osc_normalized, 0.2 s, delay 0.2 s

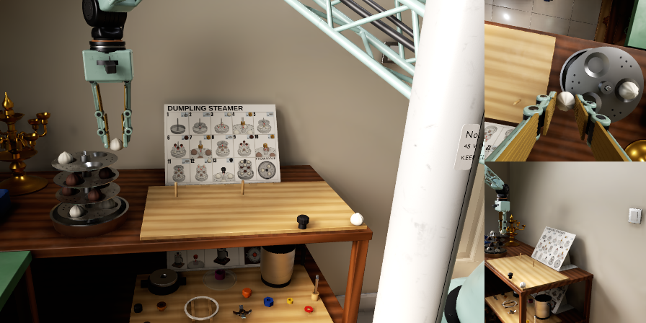R 851 568 237, -1 -1 -100, -4 100 -1, 36. Camera -272 401 546, 93 -16 -32, -16 -99 3

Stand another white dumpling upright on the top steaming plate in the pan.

[0.006, 0.073, -0.092, 0.000, 0.000, 0.000, 0.65]
